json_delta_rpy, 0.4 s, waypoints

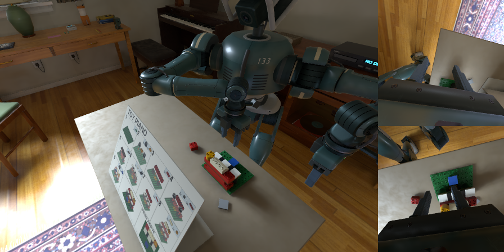R 322 38 123, 1 0 -100, 40 92 1, 50. L 380 316 161, 0 0 -100, 91 -41 0, 60. Base. Camera 820 175 633, -63 -40 -66, -51 86 -4

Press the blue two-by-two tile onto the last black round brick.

{"right": {"position": {"x": -33.6, "y": -50.0, "z": 66.1}, "rotation": {"roll": -0.4, "pitch": 0.3, "yaw": -0.1}}, "left": {"position": {"x": 0.1, "y": -0.1, "z": -0.2}}}
